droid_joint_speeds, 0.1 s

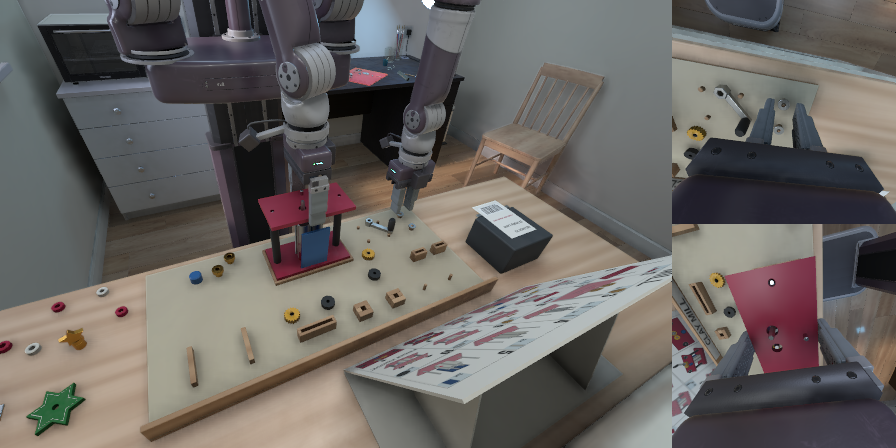R joints -28 30 36 92 0 22 -61, 389 -12 153, 0 0 -100, -100 1 0, 86. L joints 12 44 40 98 -2 -2 -12, 353 253 44, 0 0 -100, 2 100 0, 28. Torso joints 870. Base. Camera 815 -184 497, -67 37 -65, 44 90 5

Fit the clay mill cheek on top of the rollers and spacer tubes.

[0.00, 0.15, 0.03, -0.10, 0.00, -0.08, 0.00, 0.20, 0.00, 0.00, 0.00, 0.00, 0.00, 0.00, 0.00, 0.70, 0.000, 0.000, 0.000, 0.00]
